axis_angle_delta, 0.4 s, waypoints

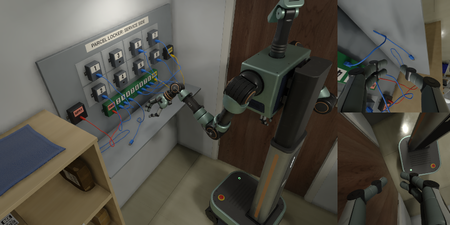R 100 -258 780, -25 -4 -97, 14 99 -8, 27, tips 0 -23 145, 12 22 147, -12 21 146. L 577 354 960, 46 58 -67, -89 34 -32, 27, tips 0 23 146, 12 -22 146, -12 -22 146. Base. Camera -345 1012 1849, 59 -52 -62, -69 -72 -5

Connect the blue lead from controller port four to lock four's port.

right position: 0.0 0.0 0.0; rotation: -0.98 -0.19 0.04 0.1; gripper: 2.7; thumb: 0.0 0.0 0.0; index: 0.0 0.0 0.0; middle: 0.0 0.0 0.0
left position: 0.1 6.8 -7.3; rotation: -0.06 0.12 0.99 28.6; gripper: 2.7; thumb: 0.0 0.1 0.0; index: 0.0 0.0 0.0; middle: 0.0 0.0 0.0
base: 0.0 0.0 0.0
